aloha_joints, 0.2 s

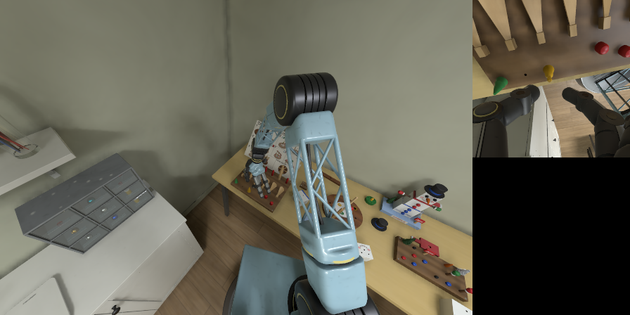R joints -25 45 -1 107 15 38 139, 586 276 914, -20 6 -98, -61 -79 8, 33, tips 0 -30 176, 30 124 157, 0 27 178, -30 125 157. Torso joints 608. Base. Camera 17 224 1759, 66 17 -74, 25 -97 0
[-0.436, 0.783, -0.025, 1.870, 0.261, 0.668, 2.433, 0.22, 0.000, -0.030, 0.176, 0.030, 0.124, 0.157, 0.000, 0.027, 0.178, -0.030, 0.125, 0.157, 0.608, 0.000, 0.000, 0.000]

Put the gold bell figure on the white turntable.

[-0.437, 0.805, -0.017, 1.883, 0.273, 0.627, 2.425, 0.22, 0.000, -0.030, 0.176, 0.030, 0.124, 0.158, 0.000, 0.027, 0.178, -0.030, 0.124, 0.157, 0.609, 0.000, 0.000, 0.000]
